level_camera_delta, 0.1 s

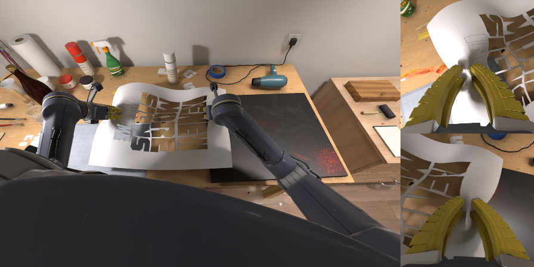R 56 561 451, -10 79 61, 99 0 16, 13. L -381 562 453, 18 79 59, 95 0 -30, 15. Head 15 59. Camera 709, 0 86 52, 100 0 0

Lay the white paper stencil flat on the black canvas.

R564499504500500500498 L564499502500500500498
